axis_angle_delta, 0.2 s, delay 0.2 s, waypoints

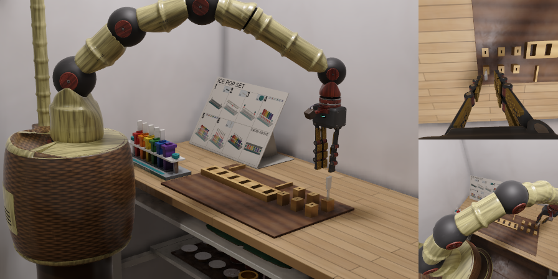R 692 -377 156, 0 1 -100, -23 97 1, 30. Base. Camera -406 -1923 767, 40 87 -28, 91 -42 0

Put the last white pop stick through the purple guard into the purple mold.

position: 0.5 -0.7 -0.7; rotation: -0.77 -0.64 -0.07 0.5
base: 0.0 0.0 0.0
